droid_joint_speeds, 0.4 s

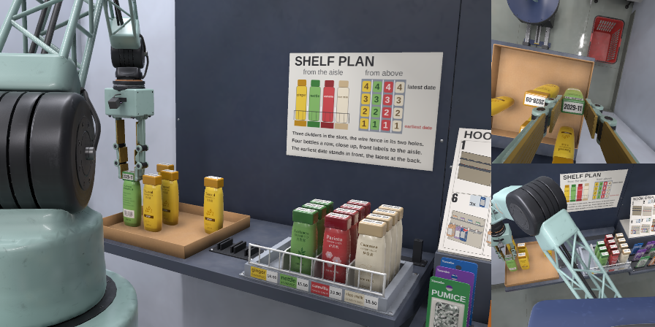R joints -36 44 89 0 47 -146, 719 507 167, 0 0 -100, -4 100 0, 48. Torso joints 160. Base. Camera -309 -500 453, 84 51 -18, 52 -86 2

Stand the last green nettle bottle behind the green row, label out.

[0.00, -0.15, -0.10, 0.00, 0.25, 0.00, 0.76, 0.000, 0.000, 0.000, 0.000]
